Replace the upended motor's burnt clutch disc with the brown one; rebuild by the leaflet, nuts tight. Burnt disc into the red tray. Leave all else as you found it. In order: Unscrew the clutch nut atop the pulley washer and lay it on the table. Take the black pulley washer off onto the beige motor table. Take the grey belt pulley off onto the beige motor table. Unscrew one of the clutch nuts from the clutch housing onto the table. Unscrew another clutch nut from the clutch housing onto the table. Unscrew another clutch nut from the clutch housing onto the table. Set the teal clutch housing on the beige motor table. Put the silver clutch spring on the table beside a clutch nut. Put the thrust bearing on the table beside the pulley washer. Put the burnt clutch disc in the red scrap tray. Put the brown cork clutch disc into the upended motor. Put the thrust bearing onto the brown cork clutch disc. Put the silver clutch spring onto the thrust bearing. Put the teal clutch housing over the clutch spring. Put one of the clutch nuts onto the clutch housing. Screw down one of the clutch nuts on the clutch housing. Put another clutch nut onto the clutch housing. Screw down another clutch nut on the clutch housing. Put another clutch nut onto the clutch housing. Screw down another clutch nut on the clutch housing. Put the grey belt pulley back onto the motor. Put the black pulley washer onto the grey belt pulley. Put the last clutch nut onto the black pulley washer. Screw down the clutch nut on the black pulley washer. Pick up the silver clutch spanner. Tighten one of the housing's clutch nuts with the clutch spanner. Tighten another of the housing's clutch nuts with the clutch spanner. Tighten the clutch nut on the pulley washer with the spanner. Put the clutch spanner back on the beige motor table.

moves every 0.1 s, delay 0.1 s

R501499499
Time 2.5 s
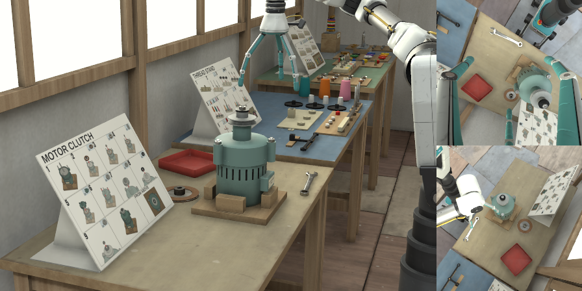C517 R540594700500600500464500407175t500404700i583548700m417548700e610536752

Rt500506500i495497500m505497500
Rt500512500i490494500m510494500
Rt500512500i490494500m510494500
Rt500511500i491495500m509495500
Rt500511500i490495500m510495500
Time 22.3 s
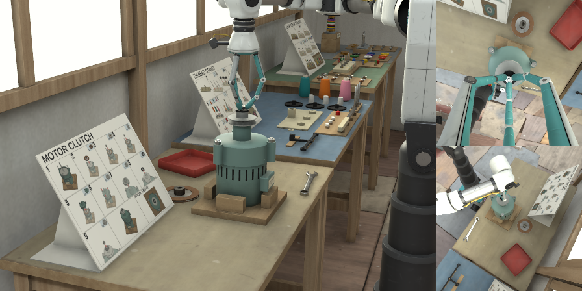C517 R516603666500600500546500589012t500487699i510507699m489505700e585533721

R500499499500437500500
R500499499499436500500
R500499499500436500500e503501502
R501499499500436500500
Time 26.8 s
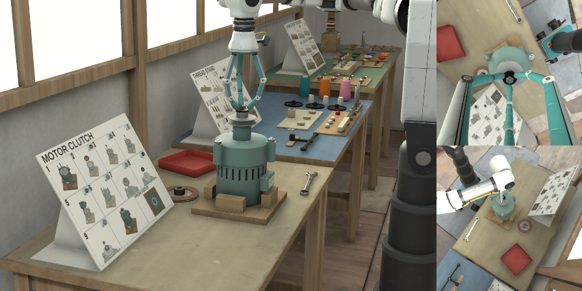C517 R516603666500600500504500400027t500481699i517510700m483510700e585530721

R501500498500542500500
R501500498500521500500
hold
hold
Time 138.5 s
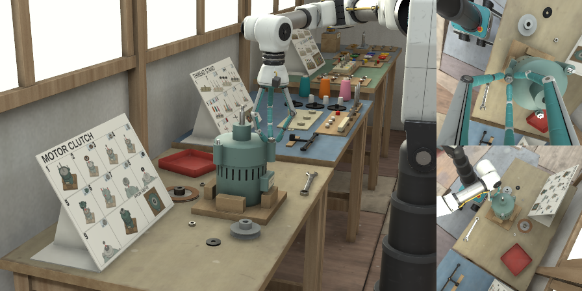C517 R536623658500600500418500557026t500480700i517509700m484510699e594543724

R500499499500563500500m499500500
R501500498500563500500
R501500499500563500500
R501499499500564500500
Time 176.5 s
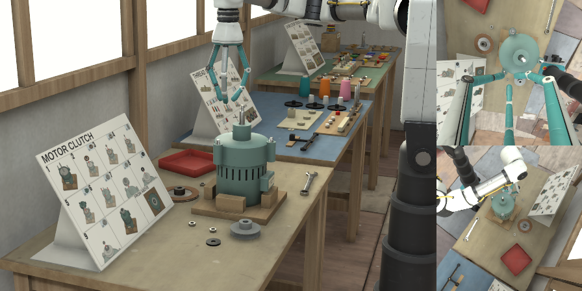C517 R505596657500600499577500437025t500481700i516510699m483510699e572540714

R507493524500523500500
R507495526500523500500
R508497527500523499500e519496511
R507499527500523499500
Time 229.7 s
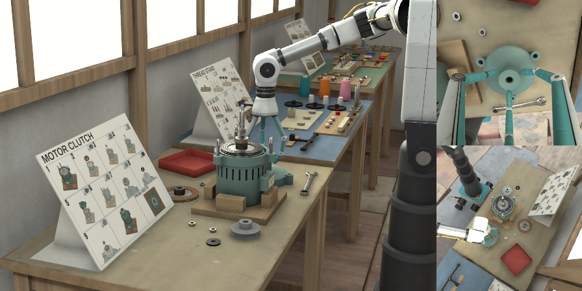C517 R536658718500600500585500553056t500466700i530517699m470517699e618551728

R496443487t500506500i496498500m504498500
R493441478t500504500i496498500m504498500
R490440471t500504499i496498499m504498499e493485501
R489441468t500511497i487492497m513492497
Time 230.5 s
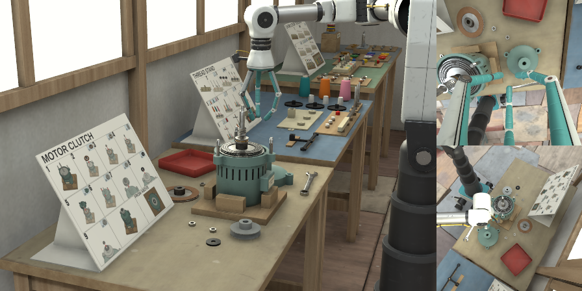C517 R530618701500600500585500553034t500477699i520512699m480512699e615541729

R485447458
R486449457
R484455453e463487491
R482463448e459486488
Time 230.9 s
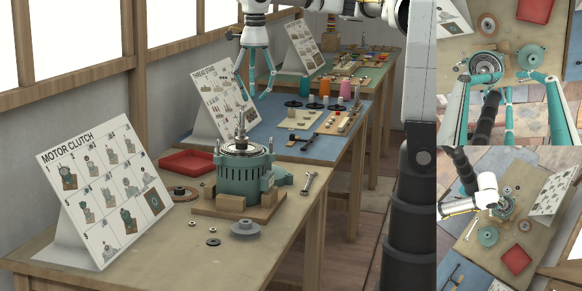C517 R524599687500600500585500553036t500476699i521512700m479512699e604538728

R482475447e458492486
R483488451e463497486
R488505464
R493517477
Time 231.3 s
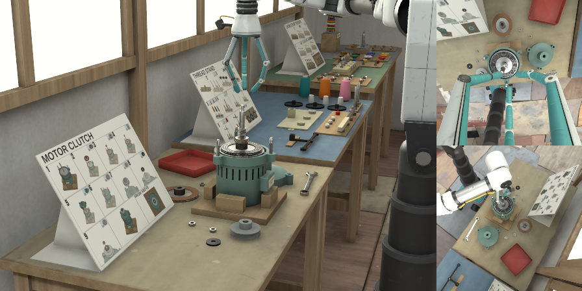C517 R517592669500600500585500553036t500476699i521512700m479512699e588534723

R498526489
R500527496
R501527498
R501527499
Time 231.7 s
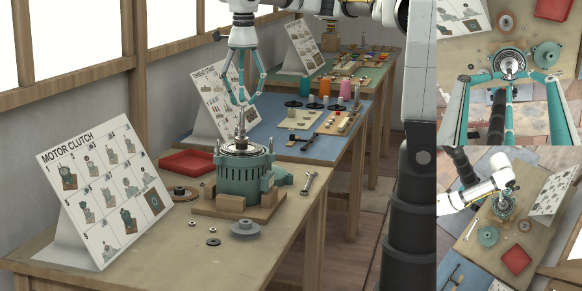C517 R516600666501600500585500553036t500476699i521512700m479512699e584537721

R501527498
R500526499
R501526499
R501526499
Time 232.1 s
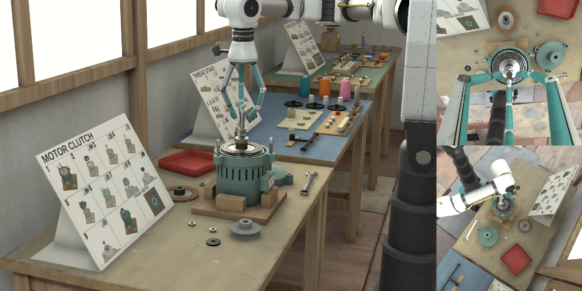C517 R516610666500600500585500553036t500476699i521512700m479512699e585541721

R501525499
R501522498
R501514498
R500506498
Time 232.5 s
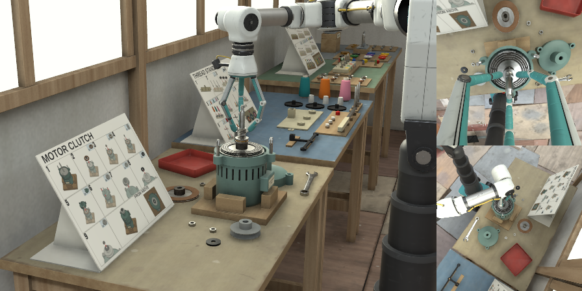C517 R516619666501600500585500553036t500476699i521512700m479512699e585545721

hold
hold
R501499499
hold
hold
R501500499
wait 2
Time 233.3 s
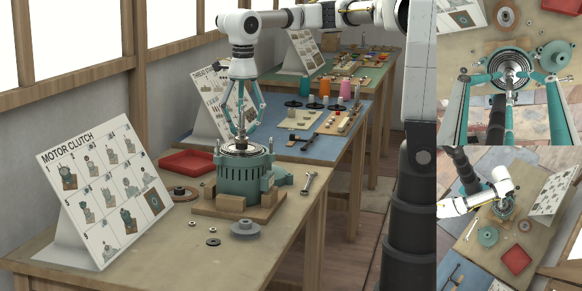C517 R516620666500600500585500553036t500476699i521512700m479512699e585546721

R501499499
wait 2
Rt500505500i496497500m504498500
hold
Rt500505500i496497500
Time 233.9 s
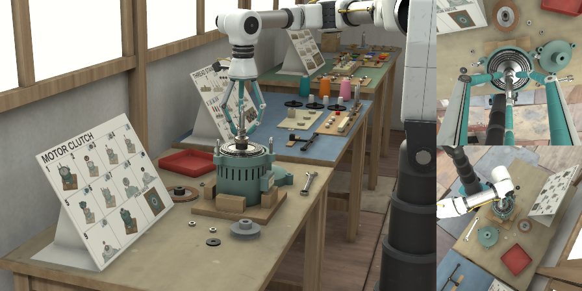C517 R516620666500600500585500553031t500478699i519511700m481511699e586546721

Rt500505500i495498500m504498500
Rt500505500i495498500
Rt500505500i495498500m503498500
Rt500501499i498498499m501499499
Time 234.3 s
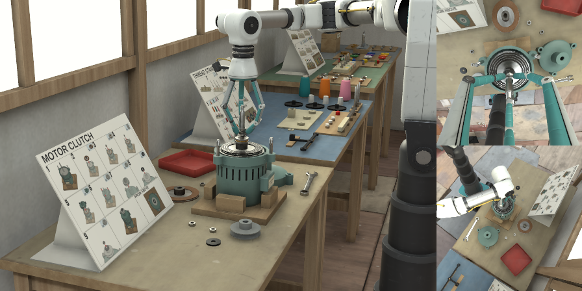C517 R516620666500600500585500553022t500483700i515509700m485509699e586546721

Rt500505498i493495497m507496498
Rt500509497i488492495m512493496
Rt500511496i486492494m514492495
R501495499m513493495
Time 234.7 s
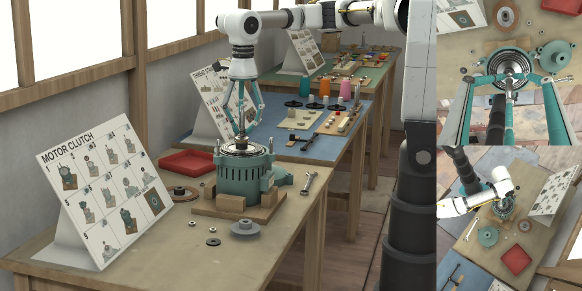C517 R516620666500600500585500553019t500485699i514508699m486508699e586546721

R501487499i487492495
R500475499
R500463498t500510497
R500452499
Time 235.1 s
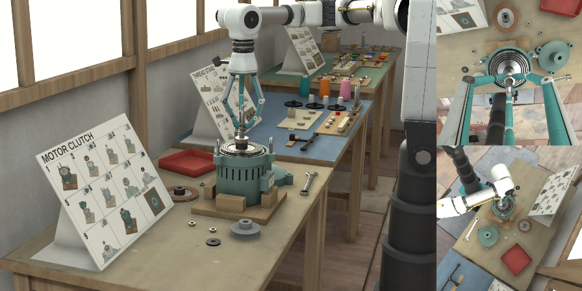C517 R516615666500600500585500553019t500485698i513508699m486508699e586545721

R501443498e498476501
R501441498e497475500
R500446498e495477498
R495461495
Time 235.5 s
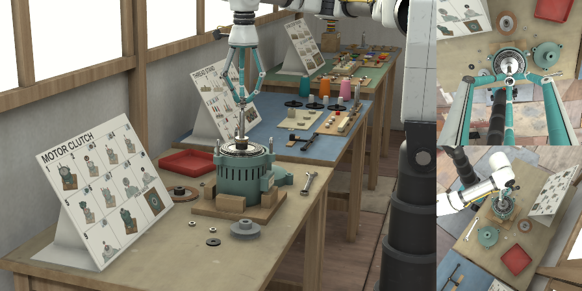C517 R516596666500600500585500553019t500485698i513508699m486508699e585537721

R487478490
R476497483
R466513477500501500500
R460527473
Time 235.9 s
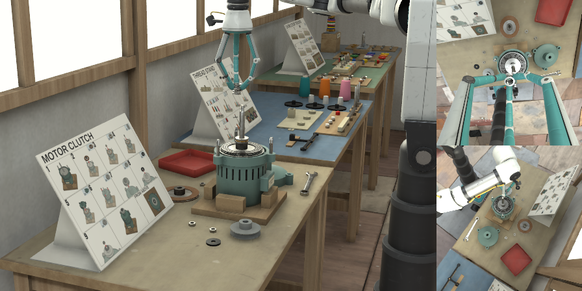C517 R510589662500600499585500553019t500485698i513508699m486508699e579533718

R459536473
R460541473501501501500
R461544474501502501500
R461546474
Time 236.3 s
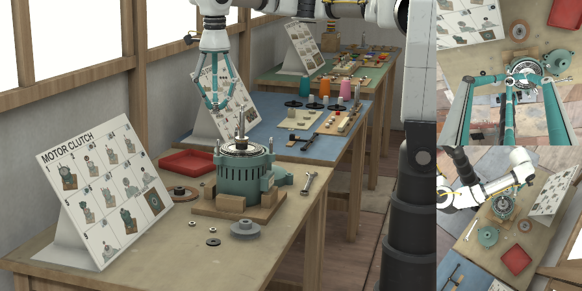C517 R496602653501600500586499552019t500485698i513508699m486508699e566538709

R464548475500502501500t500509498i487491495m514493495
R466550478
R470553480500501501500
R474556482500501501500
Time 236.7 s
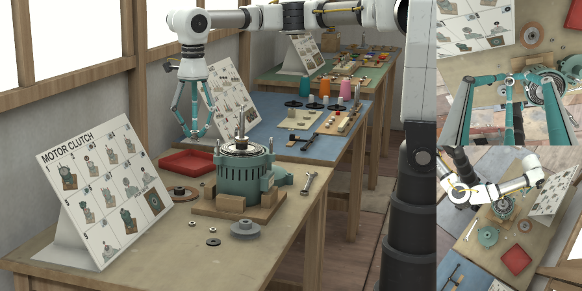C517 R482620645501600500587499550019t500485699i513508699m486508699e555545698

R478558485
R483560488500501502500
R489562492500502502500
R494563494
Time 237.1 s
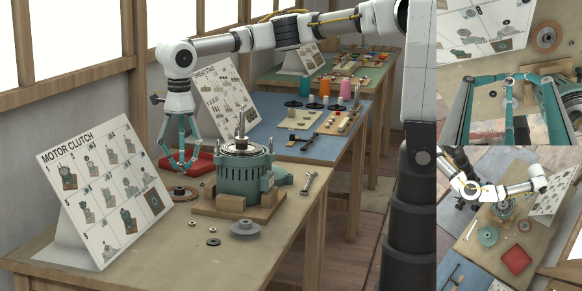C517 R475638641501600500587499549019t500485699i513508699m486508699e549555689

R497561496500502501500
R499554497
R500543499
R500532499
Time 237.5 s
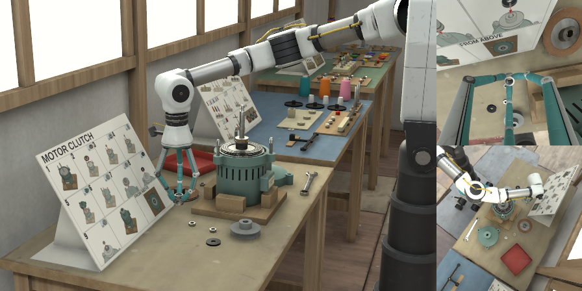C517 R473660640501600500588499547019t500485699i513508699m486508699e548565682

R501524499
R501516499
R501509499
hold
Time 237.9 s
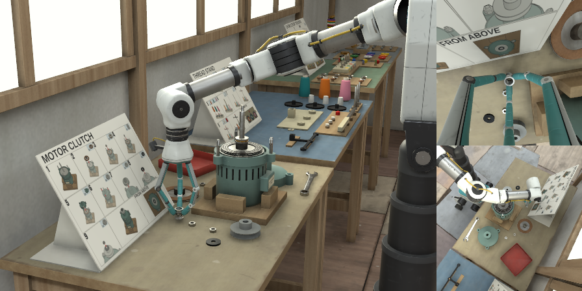C517 R473671640501600499588500547019t500485699i513508699m486508699e548570679

hold
hold
Rt500508498i490494497m510494497
Rt500503499i497498499m503498499
Rt500499500i501500500m499500500
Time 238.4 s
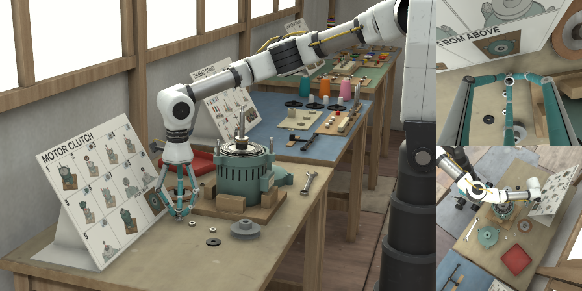C517 R473671640500600500588500547019t500485699i514508699m486508699e548571679

Rt500498500i501500500m499501500
Rt500498500i501501500m499501500
Rt500498500i502501500m498501500
Rt500495500i505503500m495503500
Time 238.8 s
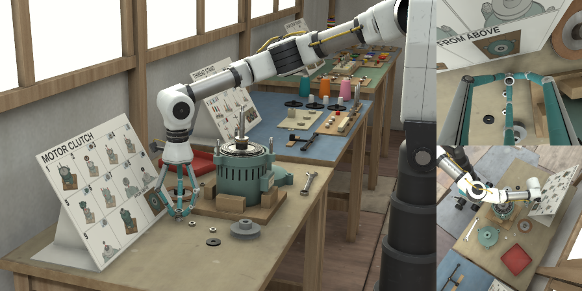C517 R473671640500600500588500547023t500482699i515509700m484509699e548571679

Rt500494500i505503500
hold
hold
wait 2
R501490499t500494500i505503500m495503500
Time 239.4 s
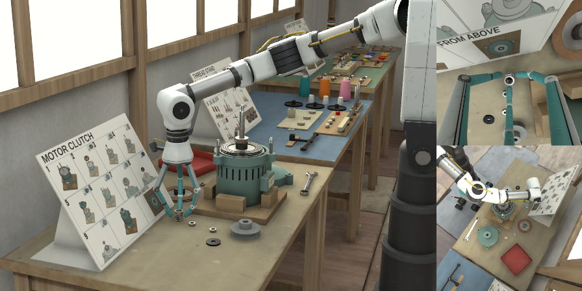C517 R473671640500600500588500547035t500476699i521512700m479512699e548571679

R501479499i506503500m494503500
R500463499t500495500
R501451499
R502441500500499500500
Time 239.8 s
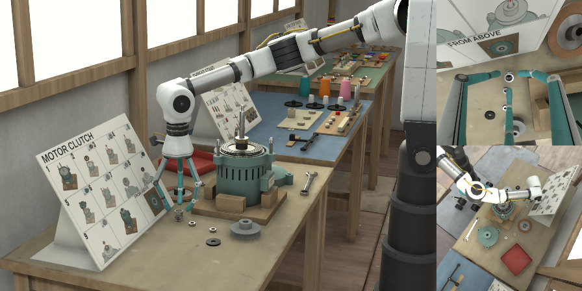C517 R473665640500600500588500547047t500470699i526515700m474515699e548568681

R504436501
R508434503
R512434506500499499500
R518436510500498499500
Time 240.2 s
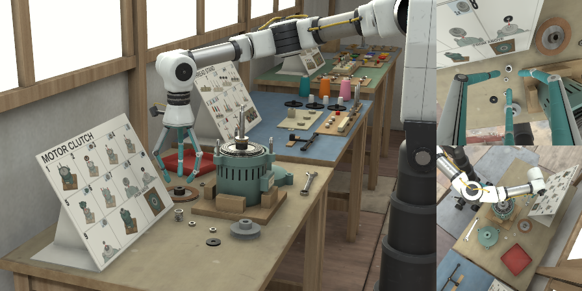C517 R474644640499600500588501548048t500470699i527515700m473515699e549558688

R523438513
R529441516
R532444518500499499500
R536447520500498499500
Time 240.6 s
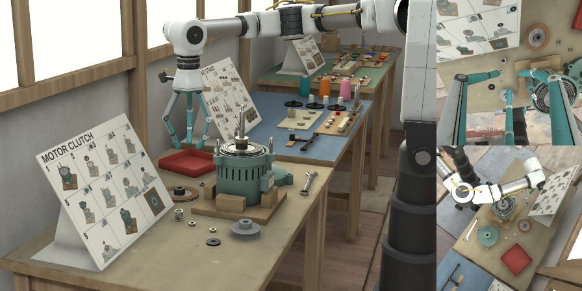C517 R481621645499600500587501549048t500470699i527515700m473515699e554547697

R539451522
R542453524
R544455525500499499500
R545460527e537481528
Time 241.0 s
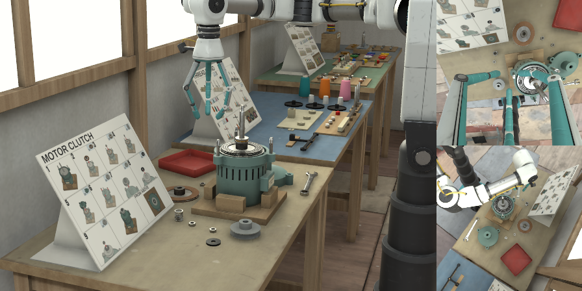C517 R495604653499600499586501551048t500470699i527515700m473515699e564540708

R547469527
R542483524500499499500
R535496519
R521511511
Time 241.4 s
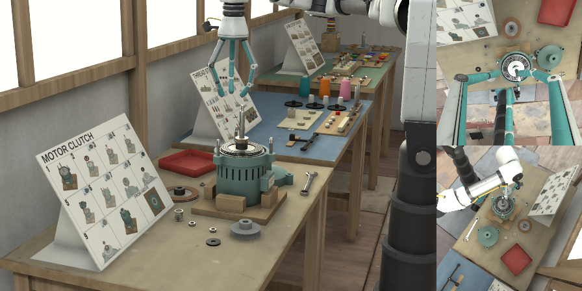C517 R511592663499600499586501551048t500470699i527515700m473515699e579534718

R510521505
R504527500
R501527499
R501527498
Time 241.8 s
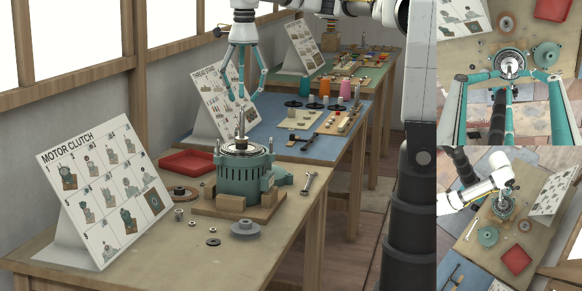C517 R516598666500600499585501552048t500470699i527515700m473515699e585537721

R501527499
R501527498
R501526499
R501526499
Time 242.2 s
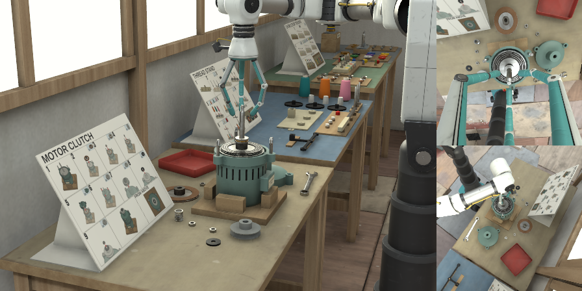C517 R516608666500600499585500552048t500470699i527515700m473515699e585541721

R501526499
R500527499
R500526498
R500525499
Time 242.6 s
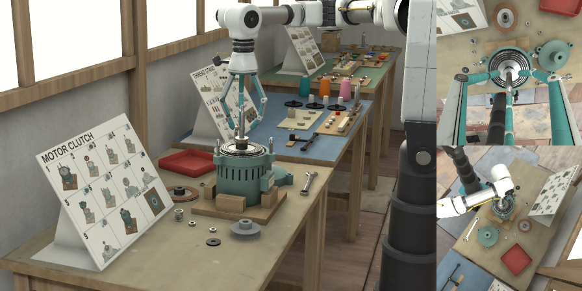C517 R516618666500600499586500552048t500470699i527515700m473515699e586545721

R501522498
R501514499
hold
hold
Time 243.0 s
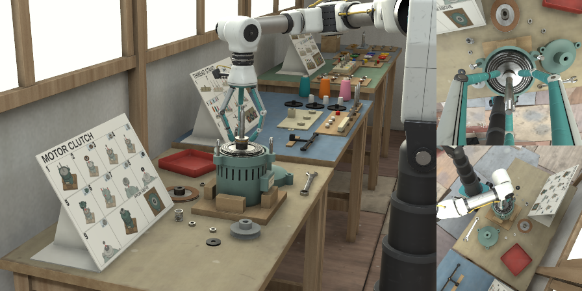C517 R516626666500600499586500552048t500470699i527515700m473515699e586548721

hold
Rt500503500i497499500m502499500
Rt500505500i495498500m504498500
Rt500505500i495497500
Rt500505500i495497500m504498500
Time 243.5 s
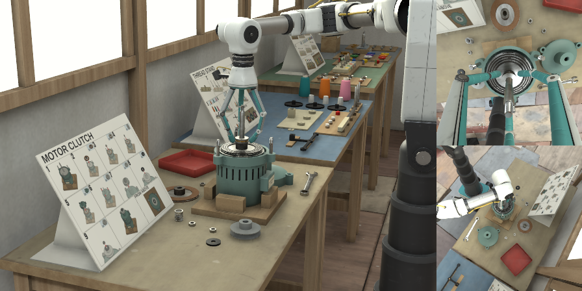C517 R516626666500600499585500552043t500472699i524514700m475514699e586548721

Rt500505500i495497500m504498500
Rt500505500i495497500m504498500
Rt500501500i499499500m501500500
Rt500504498i494496497m506496498
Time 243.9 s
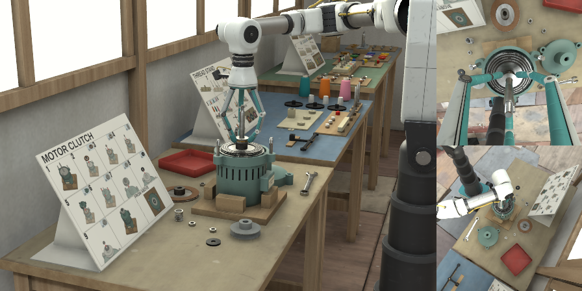C517 R516626666500600499585500552035t500477700i520512700m479513700e586548721

Rt500509497i488493495m511493496
Rt500512496i485491494m514491495
R501498498t500511497i486492496
R501491498m514493496
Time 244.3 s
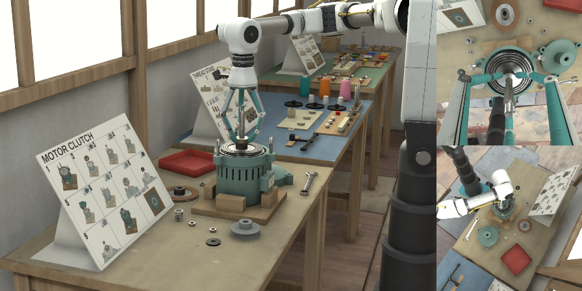C517 R516626666500600499585500552032t500478699i519511699m479512699e586548721

R501481498e501490502
R501467499i486491495
R501456499
R501445499
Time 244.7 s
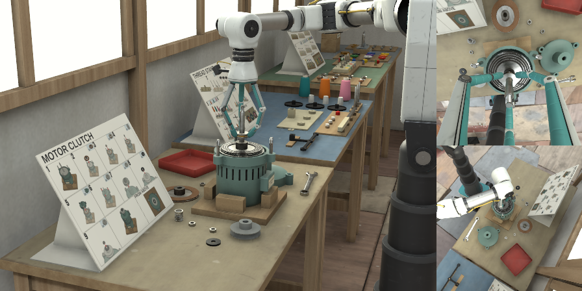C517 R516621666500600499585500552032t500478699i519511699m480512699e586546721

R500439498
R500439497
R498446494501499499500
R492464486
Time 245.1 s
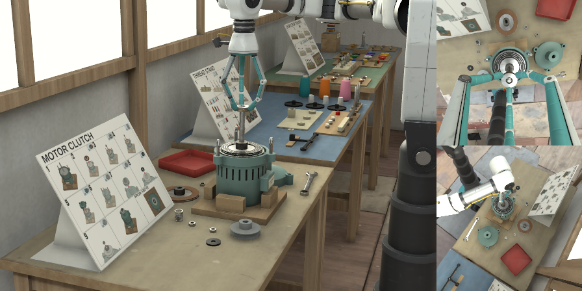C517 R516601666500600499585501552032t500478699i519511699m480512699e585538721

R485482475500498499500
R477502463500497500500e467500481
R473517455500497500500e462504476
R472530453501497500500
